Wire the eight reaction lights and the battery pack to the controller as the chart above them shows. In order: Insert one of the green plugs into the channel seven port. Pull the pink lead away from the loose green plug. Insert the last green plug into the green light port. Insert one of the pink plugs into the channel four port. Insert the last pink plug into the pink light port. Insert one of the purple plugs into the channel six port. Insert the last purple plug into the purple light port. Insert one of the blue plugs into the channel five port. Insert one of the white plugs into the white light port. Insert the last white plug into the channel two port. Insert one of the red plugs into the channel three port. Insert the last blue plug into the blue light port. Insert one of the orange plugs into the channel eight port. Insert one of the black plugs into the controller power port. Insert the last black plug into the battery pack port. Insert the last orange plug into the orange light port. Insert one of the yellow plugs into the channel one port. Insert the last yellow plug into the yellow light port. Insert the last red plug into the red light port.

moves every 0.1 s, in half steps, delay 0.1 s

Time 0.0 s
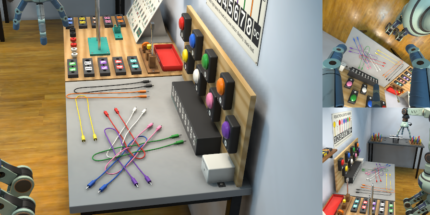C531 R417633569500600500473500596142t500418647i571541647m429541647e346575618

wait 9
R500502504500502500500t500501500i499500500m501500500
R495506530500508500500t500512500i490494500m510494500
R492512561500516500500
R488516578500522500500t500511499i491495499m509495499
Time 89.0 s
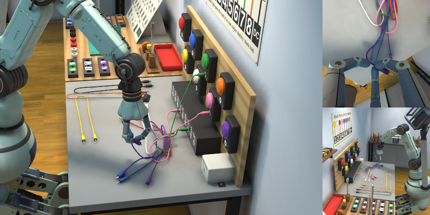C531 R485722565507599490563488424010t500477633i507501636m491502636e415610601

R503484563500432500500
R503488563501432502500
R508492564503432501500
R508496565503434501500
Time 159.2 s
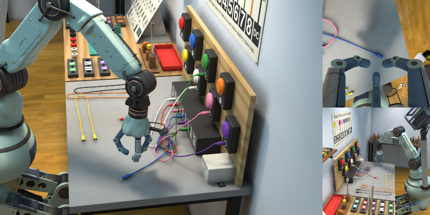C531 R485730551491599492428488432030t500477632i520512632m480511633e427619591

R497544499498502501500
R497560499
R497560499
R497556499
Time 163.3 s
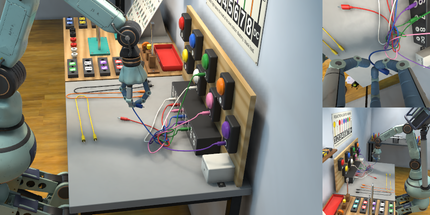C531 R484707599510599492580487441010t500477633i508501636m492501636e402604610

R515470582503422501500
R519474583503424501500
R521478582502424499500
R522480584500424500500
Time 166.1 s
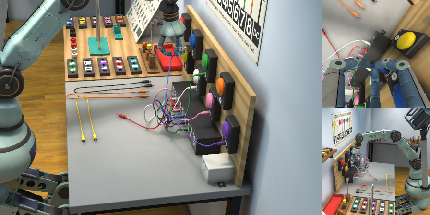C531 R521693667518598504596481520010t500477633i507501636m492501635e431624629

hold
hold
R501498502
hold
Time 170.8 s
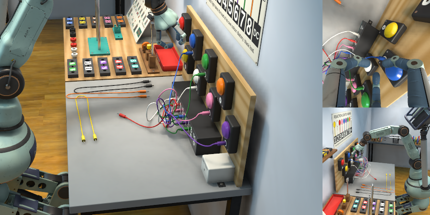C531 R515687667543590509588456517030t500477632i520511633m480512633e414611622

R435590526495502521500
R431592527495504521500
R429594528498504522500
R429594526498502522500
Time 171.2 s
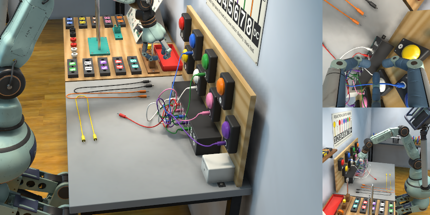C531 R502705672531595505594469516030t500478632i520511633m480511633e415612626

R432590524496502523500
R437584525497502520500
R446572521498502518500
R460556513499502513500
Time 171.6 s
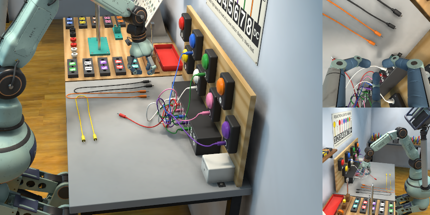C531 R487723677516599502597484515030t500478632i520511633m480511633e419616631

R476540509
R489520504
hold
hold
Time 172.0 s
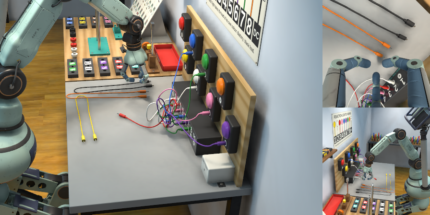C531 R482731679512599502598488515030t500478632i520511633m480511633e420617633

hold
R500522500500502500500
R500544500500506500500
R501558502500508500500
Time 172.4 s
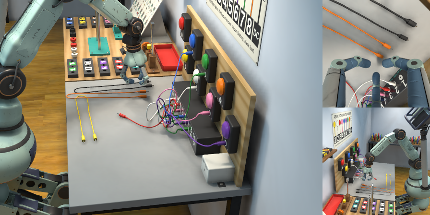C531 R482735679512599501599488513030t500478632i520511633m480511633e422619634

R501560502500506500500
R500556500
R500548500
R500534500
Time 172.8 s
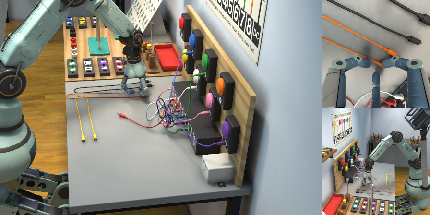C531 R482747679511599501599489510030t500478632i520511633m480511633e427624638

R500522500
R500512500
Rt500499501
hold
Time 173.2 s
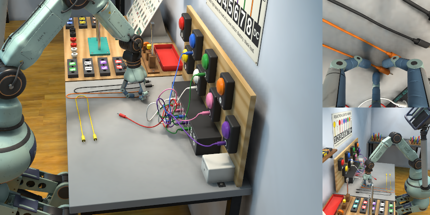C531 R482750679511599501599489510029t500478631i520511633m480511633e428626639

Rt500498502
hold
R501498502t500498503
R498494505
R496496506
R496500506
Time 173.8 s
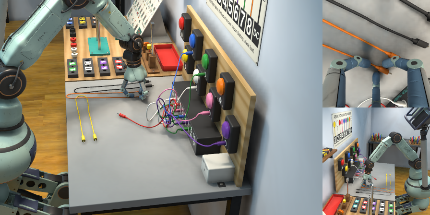C531 R482749680512599501599488510030t500477633i520511633m480511633e428625639

R499502503
R501504502
hold
hold
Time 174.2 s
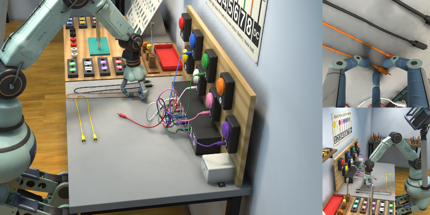C531 R482749680512599501599488510030t500477633i520511633m480511633e428626639

Ri492496502m508496502
hold
Ri492496502m508496502
Ri491495499m509494499
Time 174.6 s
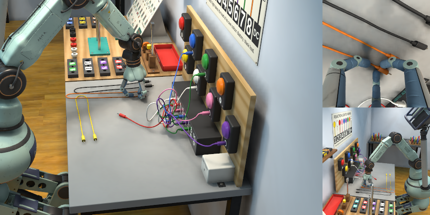C531 R482749680511599501599489510020t500477633i513508635m487508635e428626639

Ri490494497m510494497
Ri489494496m511494496
Ri489495496m512495495
Ri487496495m514496493
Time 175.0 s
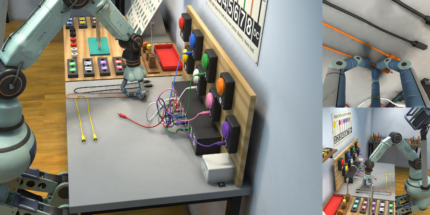C531 R482749680511599501599488510011t500477633i509502635m491503636e428626639

Ri488497494m515497491
Rt500499501i488498493m515497490
hold
hold
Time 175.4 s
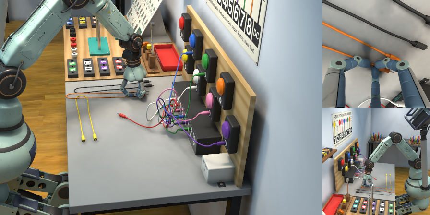C531 R482749680511599501599488510010t500477633i508501636m492502636e428626639

R502502499499502513500
R502502499496502529500
R503502501497500536500
R501502502499500535500
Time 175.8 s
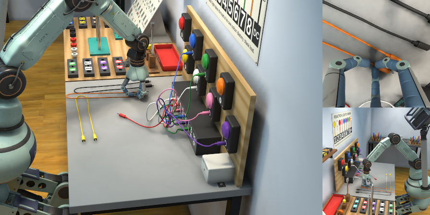C531 R482749680495600499599505509010t500476634i508501636m492502636e433630640

R500502500498500529500
R500502500499500524500
R500496500500500515500
R497488499
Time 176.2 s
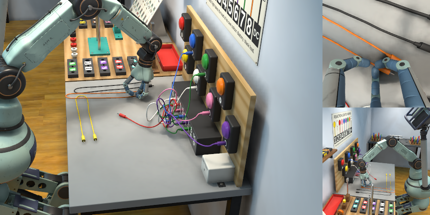C531 R481749680478598498597522509010t500476634i508500636m492502636e437636641

R492470490
R484452476
R478438444
R475434415
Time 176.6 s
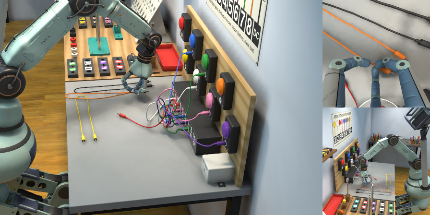C531 R478739674478598498597522509010t500476634i508500636m492502636e432628636

R477436397504500499500
R478442390507500495500
R482448383512500493500
R486456377517500489500
